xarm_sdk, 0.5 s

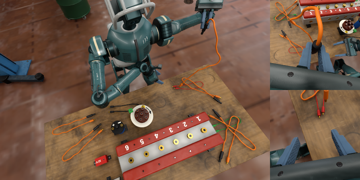R 271 116 927, 17 61 -77, 98 -18 8, 70. L 235 344 1245, 67 -31 -68, -42 -91 0, 15. Base. Camera 662 -157 1711, -43 9 -90, 34 94 -7
right.set_servo_cartesian([270.6, 116.4, 926.6, 174.4, -39.1, 83.4])
right.set_gripper_position(541)
left.set_servo_cartesian([234.6, 344.2, 1245.0, 179.8, -47.4, -24.8])
left.set_gripper_position(120)
base.move(0.0, 0.0, 0.0)

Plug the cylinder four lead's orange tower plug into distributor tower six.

right.set_servo_cartesian([270.5, 116.4, 926.6, 174.4, -39.2, 83.3])
left.set_servo_cartesian([234.6, 344.1, 1245.2, 179.8, -47.5, -24.8])
left.set_gripper_position(3)
